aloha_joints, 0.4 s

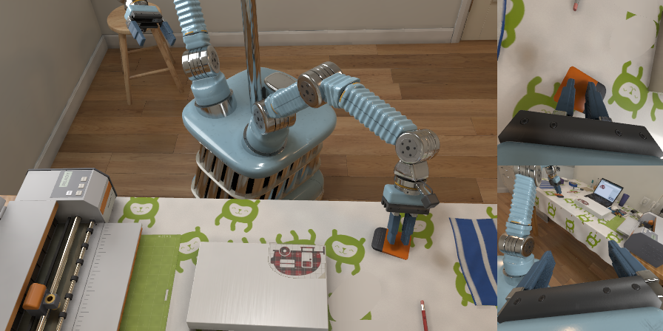R joints -42 -27 -13 118 37 56 89, 286 -49 213, 17 93 -33, 91 -2 42, 94. L joints 75 15 -10 57 25 70 141, 214 805 29, 42 27 -87, 73 -66 15, 22. Torso joints 247. Camera 824 1091 976, -39 -55 -74, -76 65 -7
[1.309, 0.264, -0.171, 0.992, 0.436, 1.225, 2.466, 0.23, -0.731, -0.478, -0.221, 2.068, 0.640, 0.982, 1.551, 1.00, 0.247]

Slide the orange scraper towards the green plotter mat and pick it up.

[1.291, 0.230, -0.163, 1.084, 0.434, 1.171, 2.434, 0.23, -0.731, -0.477, -0.221, 2.067, 0.640, 0.982, 1.551, 1.00, 0.247]
